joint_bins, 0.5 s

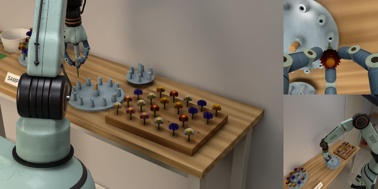R joints -36 23 100 -7 50 -10, 393 287 974, 1 -1 -100, 65 76 0, 27, tips 0 -22 146, 19 10 147, -19 11 146. Torso joints 268. Base. Camera -748 -852 1713, 70 52 -48, 59 -81 -1

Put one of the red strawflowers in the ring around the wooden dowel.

128 127 143 125 103 132 22 128 128 128 128 128 128 128 128 128 128 128 128 128
